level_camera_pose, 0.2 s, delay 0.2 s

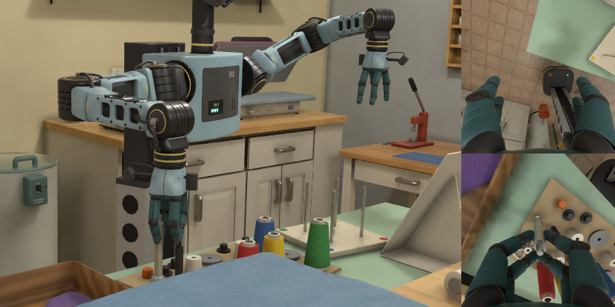R -105 405 1275, 0 100 0, 17 0 99, 10, tips 19 -12 131, 19 14 132, -19 5 129, -19 -7 129. L 417 208 2008, 0 100 0, -49 0 -87, 112, tips 19 66 131, 19 -66 131, -19 -66 131, -19 66 131. Base. Camera 524, 1 19 98, 100 -3 0
R474601569500600500517500599010t500500500i500500500m500500500r500500500 L604552752500600500451500413112t500500500i500500500m500500500r500500500 B500500500

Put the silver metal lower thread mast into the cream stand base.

R474600569500600500517500599000t500512495i500478490m500489494r500511495
